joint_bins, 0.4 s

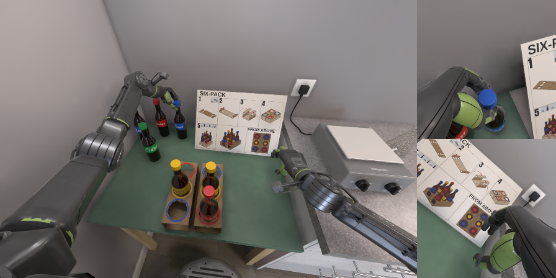R joints 21 59 -45 127 0 -53 66, 487 -218 133, 47 6 -88, 87 11 47, 44, tips 15 17 124, 24 76 125, 6 76 125, -10 40 66, -22 39 60. L joints 68 18 -22 40 50 -66 8, 728 230 207, 2 -45 -89, -100 -3 0, 18, tips 15 -30 124, 24 -63 126, 6 -64 125, -10 -40 60, -21 -40 54. Torso joints 454. Base. Head 6 45. Camera 105 8 625, 70 8 -71, 11 -99 0

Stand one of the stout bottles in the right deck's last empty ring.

128 128 128 128 128 128 128 116 128 128 128 128 128 128 128 128 128 128 128 128 128 128 128 130 129 128 131 127 124 130 9 128 128 128 128 128 128 128 128 128 128 127 126 128 127 126 128 128 128 128 128 128
